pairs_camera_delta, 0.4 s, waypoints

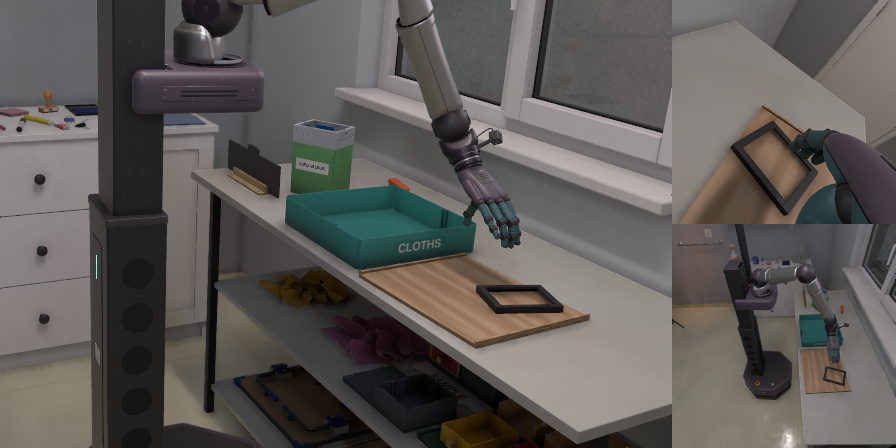R 312 18 1776, 1 94 34, 55 28 -79, 96, tips 15 -22 117, 21 116 118, 4 116 119, -13 117 115, -28 112 97. Base. Camera 660, 7 -95 -31

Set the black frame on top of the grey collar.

position x=+54 y=+91 z=-72 rotation rx=-1.1 ry=+20.3 rz=+6.3 thumb thumb_x=+0 thumb_y=+0 thumb_z=-1 index index_x=+0 index_y=+0 index_z=+0 middle middle_x=+0 middle_y=+0 middle_z=+0 ring ring_x=+0 ring_y=+0 ring_z=+0 little little_x=+0 little_y=+2 little_z=-2 | base forward=+0 left=+0 turn_left=+0.0
